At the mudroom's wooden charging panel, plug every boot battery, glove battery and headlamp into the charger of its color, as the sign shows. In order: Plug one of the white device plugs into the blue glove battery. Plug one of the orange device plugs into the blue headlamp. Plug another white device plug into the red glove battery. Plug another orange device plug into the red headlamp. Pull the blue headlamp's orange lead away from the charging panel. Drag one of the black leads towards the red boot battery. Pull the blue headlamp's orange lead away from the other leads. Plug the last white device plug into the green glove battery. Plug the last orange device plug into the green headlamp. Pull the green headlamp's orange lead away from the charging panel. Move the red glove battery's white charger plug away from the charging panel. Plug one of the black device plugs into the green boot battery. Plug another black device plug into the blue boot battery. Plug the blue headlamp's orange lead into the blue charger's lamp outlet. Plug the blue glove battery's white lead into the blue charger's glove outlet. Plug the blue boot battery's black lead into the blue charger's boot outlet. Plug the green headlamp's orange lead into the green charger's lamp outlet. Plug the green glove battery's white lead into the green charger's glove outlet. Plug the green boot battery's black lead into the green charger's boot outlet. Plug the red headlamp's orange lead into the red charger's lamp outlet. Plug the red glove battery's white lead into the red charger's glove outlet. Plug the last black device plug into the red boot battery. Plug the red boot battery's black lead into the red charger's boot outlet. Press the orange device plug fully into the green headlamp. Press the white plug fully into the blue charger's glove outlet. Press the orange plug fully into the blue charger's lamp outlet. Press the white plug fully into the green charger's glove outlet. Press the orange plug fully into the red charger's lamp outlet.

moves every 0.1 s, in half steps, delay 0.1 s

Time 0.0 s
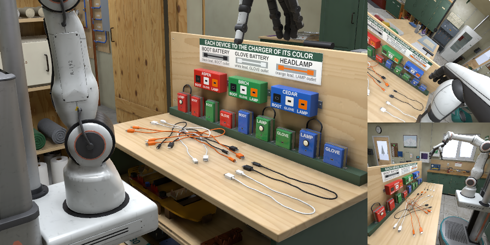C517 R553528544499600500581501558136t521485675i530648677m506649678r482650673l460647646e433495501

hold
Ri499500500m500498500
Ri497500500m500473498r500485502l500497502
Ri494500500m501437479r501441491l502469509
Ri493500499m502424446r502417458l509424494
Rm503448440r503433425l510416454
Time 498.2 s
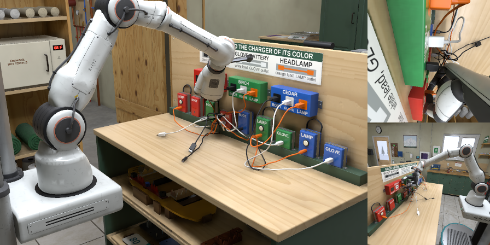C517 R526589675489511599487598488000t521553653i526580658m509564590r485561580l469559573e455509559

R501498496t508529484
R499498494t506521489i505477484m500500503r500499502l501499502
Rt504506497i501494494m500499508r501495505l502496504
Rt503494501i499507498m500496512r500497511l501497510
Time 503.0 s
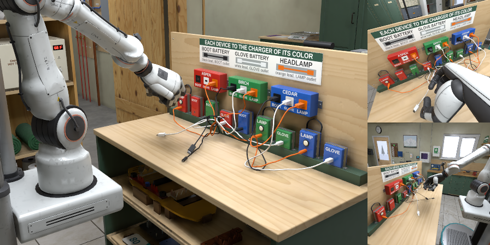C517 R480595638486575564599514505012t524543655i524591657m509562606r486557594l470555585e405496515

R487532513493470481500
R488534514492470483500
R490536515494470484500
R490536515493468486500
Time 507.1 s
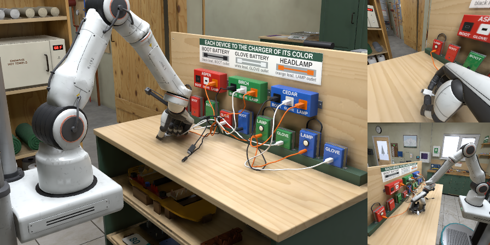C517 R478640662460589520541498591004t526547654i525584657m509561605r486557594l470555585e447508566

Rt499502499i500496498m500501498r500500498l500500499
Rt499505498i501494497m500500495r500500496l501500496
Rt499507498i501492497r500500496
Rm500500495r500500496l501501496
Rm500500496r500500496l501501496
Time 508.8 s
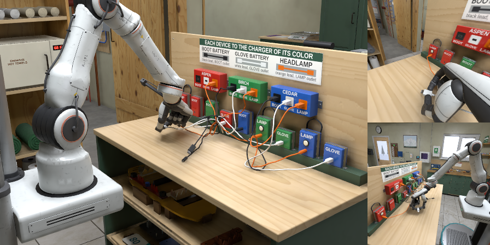C517 R478629661468592524553496584003t525549654i526582656m509565588r486561579l469560571e436501556

R505446496502530487500t503519491i504481489
R502444494502530487500t503521489i504479487
R490444486501532488500t503522489i505478487l501500500
R474450475499534490500i503478486
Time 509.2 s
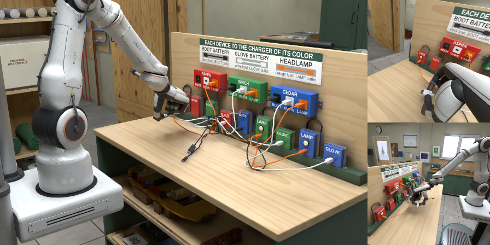C517 R480617661483594530571490570002t525549653i528582657m509564589r486561579l468560572e425496546

R460458463498534492500
R451462458499534490500
R458460459501534491500
R471452468503534495500
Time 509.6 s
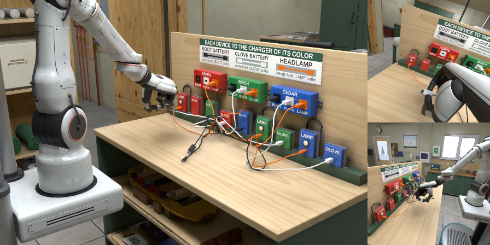C517 R472607654498594533586484549003t524549654i526582657m509564589r486561579l469560572e415494531

R494452484505532496500
R512456501504532498500
R525462512503534499500
R531472518500534500500
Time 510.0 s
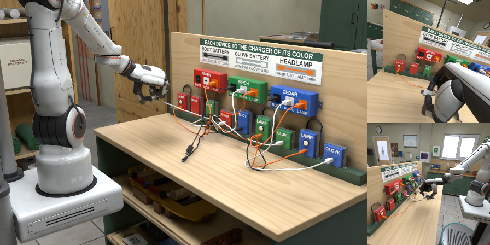C517 R472597651510592537595480525003t524549654i526582657m509564589r486561579l469560572e415494529

R535482523500536500500
R535488526500536500500
R535492526500536500500
R535494526502536501500
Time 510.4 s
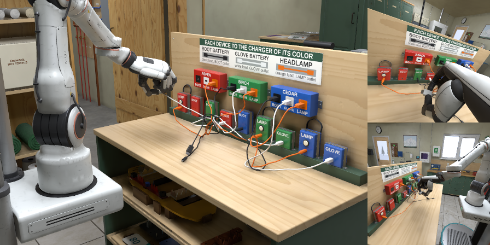C517 R480593656519592533598480499003t524549654i526582657m509564589r486561579l469560572e417495542

R534494525502536501500
R532494524503536499500
R530494523504534501500
R532494521504534501500
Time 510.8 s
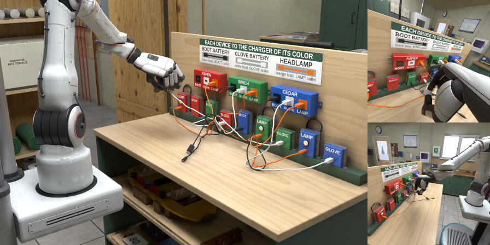C517 R488592662527592528594481472003t524549654i526582657m509564589r486561579l469560572e420498557

R532492521506536502500
R530494520506536502500t505522489i505478487
R528496519506534502500
R528496519509532501500
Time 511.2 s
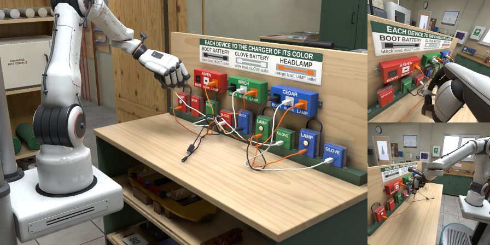C517 R494591666532592524584485447003t524549654i526582657m509564589r486561579l469560572e424504570

R529494517511534502500
R529496517509534504500
R527498518509532504500
R528498516512532503500
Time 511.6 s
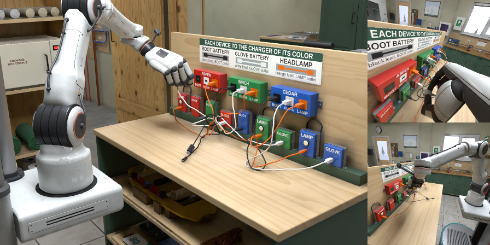C517 R501591671536591522568491427003t525549654i526582657m509564589r486561579l469560572e428511582

R528498516512530503500
R528498516511522502500
R521498512506514502500
R511498502
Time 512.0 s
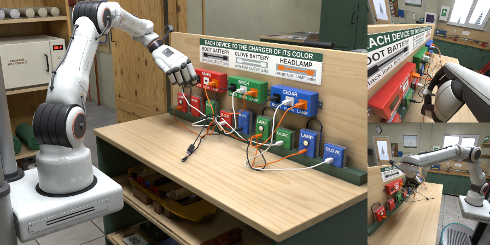C517 R507591675538590521552498414003t525549654i526582657m509564589r486561579l469560572e432519589

hold
Rt504520490i504480488
Rt503516493i503484491m500500499r499501499l500500499
R503496499t503512495i502488493m500501497r499501498l500501498
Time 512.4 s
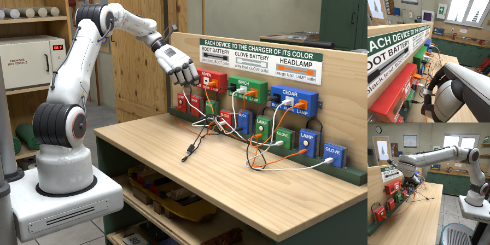C517 R508591675538590521551499414003t525549654i528582657m509564589r486562579l469560572e433519589

R520496513504500501500t502509496i500490494m500500498l500500499
R535496523507500500500i502490495m500499500l501500501
R529498517504500501500t502511496i502489495m500499502r500500501l501499501
Rt502513494i502487493l501499501
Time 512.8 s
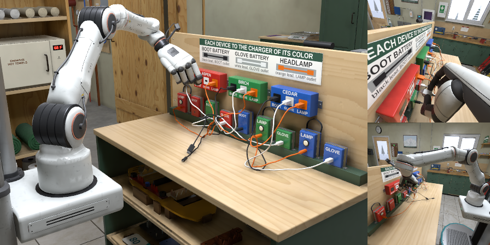C517 R513591679538590524550501414003t526549654i526582656m509564587r485562578l468560571e435522592

hold
Rt502510496i502490495
hold
hold
